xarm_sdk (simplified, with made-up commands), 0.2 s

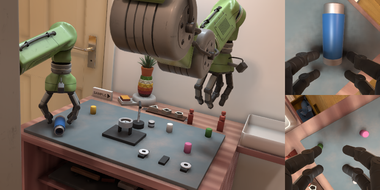R 575 -222 149, 0 0 -100, -89 45 0, 33, tips 18 -25 147, 18 25 147, -18 25 147, -18 -25 147. L 413 209 33, 0 0 -100, -61 79 0, 43, tips 18 30 146, 18 -29 146, -18 -29 146, -18 29 146. Base. Camera -316 -377 429, 87 37 -31, 42 -90 10
right.set_servo_cartesian([575.4, -221.7, 149.1, 179.9, 0.2, -116.8])
right.set_gripper_position(225)
right.move_thumb(18.4, -24.8, 146.5)
right.move_index(18.4, 24.7, 146.8)
right.move_middle(-18.4, 24.7, 146.8)
right.move_ring(-18.4, -24.5, 146.6)
left.set_servo_cartesian([413.2, 209.2, 32.6, 180.0, -0.3, -142.2])
left.set_gripper_position(291)
left.move_thumb(18.4, 30.0, 146.3)
left.move_index(18.4, -29.2, 146.4)
left.move_middle(-18.4, -29.4, 146.2)
left.move_ring(-18.4, 29.4, 146.2)
base.move(0.0, 0.0, 0.0)

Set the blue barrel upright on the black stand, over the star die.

right.set_servo_cartesian([575.3, -221.8, 149.1, 179.9, 0.2, -116.8])
right.set_gripper_position(224)
right.move_thumb(18.4, -24.4, 146.3)
right.move_index(18.4, 25.0, 146.9)
right.move_middle(-18.4, 25.1, 146.9)
right.move_ring(-18.4, -24.4, 146.9)
left.set_servo_cartesian([413.1, 209.2, 32.0, 179.9, -0.2, -142.2])
left.set_gripper_position(275)
left.move_thumb(18.4, 28.0, 146.3)
left.move_index(18.4, -27.2, 146.3)
left.move_middle(-18.4, -27.4, 146.2)
left.move_ring(-18.4, 27.4, 146.2)
base.move(0.1, 0.0, 0.0)
